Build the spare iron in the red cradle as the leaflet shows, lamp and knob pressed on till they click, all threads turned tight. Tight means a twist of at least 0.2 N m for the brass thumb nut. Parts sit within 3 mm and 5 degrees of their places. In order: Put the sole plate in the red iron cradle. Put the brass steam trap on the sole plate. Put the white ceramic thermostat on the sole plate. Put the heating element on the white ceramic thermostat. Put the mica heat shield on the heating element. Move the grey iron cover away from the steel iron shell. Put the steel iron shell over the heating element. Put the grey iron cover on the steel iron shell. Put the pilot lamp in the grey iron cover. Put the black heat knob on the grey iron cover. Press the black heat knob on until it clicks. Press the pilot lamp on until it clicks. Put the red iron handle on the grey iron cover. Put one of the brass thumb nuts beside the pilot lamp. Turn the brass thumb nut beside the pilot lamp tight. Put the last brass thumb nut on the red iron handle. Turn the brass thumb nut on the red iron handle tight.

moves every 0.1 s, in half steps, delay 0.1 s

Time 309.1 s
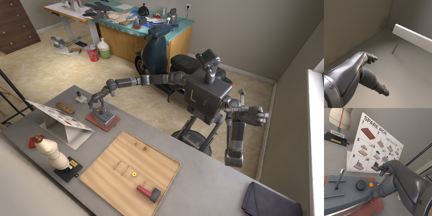C548 R376741466475594477416467456078t516500625i520600626m505586624r490540566l478539560e471720531 L574607344419456461441559556096t515512623i521394624m504394625r487393622l472396602e609717350

Rm501513500
Ri501501500
hold
Rt500499500
hold
hold
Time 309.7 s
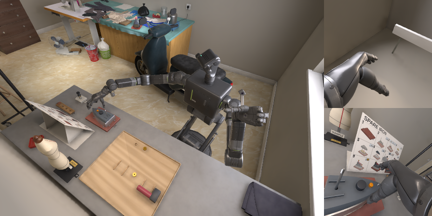C548 R376741466475594477416467456096t515488623i524606624m506606625r490540566l479539560e471720531 L574607344419456461441559556096t515512623i521394624m504394625r487393622l472396602e609717350

hold
R502478499
R504458499
R504438501
R504434501
R502440501
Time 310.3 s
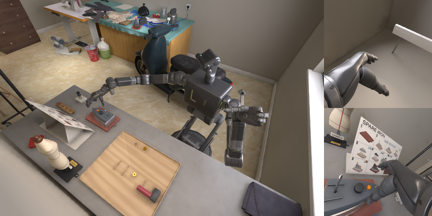C548 R376734466475594477416467456096t515488623i524606624m506606625r490540566l479539560e470718531 L574607344419456461441559556096t515512623i521394624m504394625r487393622l472396602e609718350

R502454499
R502474499
hold
hold
hold
